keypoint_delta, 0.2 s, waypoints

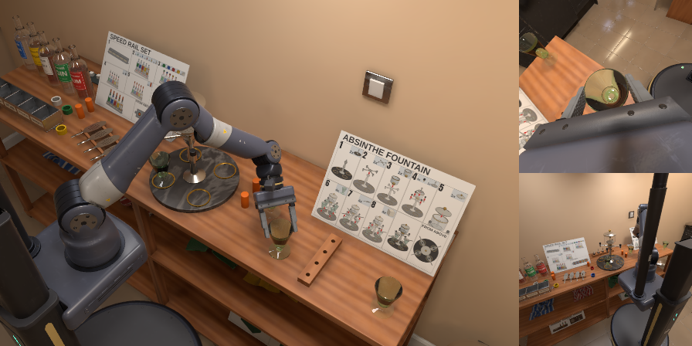R 59 1142 911, 19 71 -68, -96 0 -27, 72. Base. Camera 1290, 0 71 71, 100 0 0

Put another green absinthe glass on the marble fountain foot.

R492495530450499467463500516 B500500500
